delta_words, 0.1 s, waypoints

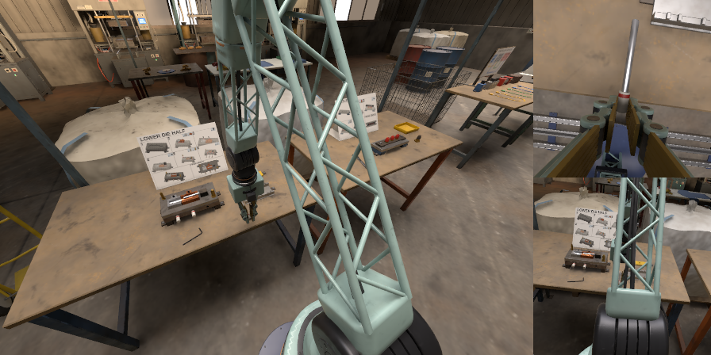R -77 698 517, 1 100 2, 90 -1 43, 14. Base. Camera 775, 0 67 75, 100 0 0

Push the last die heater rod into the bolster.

R left 112 up 6 near 32 tipnear 1 ccw 1 close 14 B500500500
